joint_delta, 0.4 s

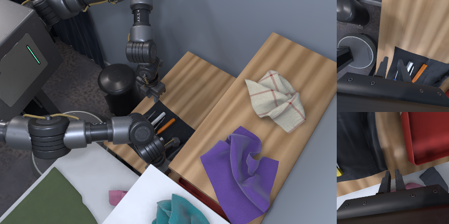R joints 100 -12 -130 42 -61 29 -106, 692 -40 850, 17 -1 -99, 96 -22 16, 13. L joints 111 27 -122 107 -63 11 64, 513 221 856, 0 0 -100, 97 -23 0, 27. Torso joints 643. Base. Camera 858 -269 1842, -23 41 -88, 90 44 -3

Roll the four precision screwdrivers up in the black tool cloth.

R532538581650455457568507 B500500500
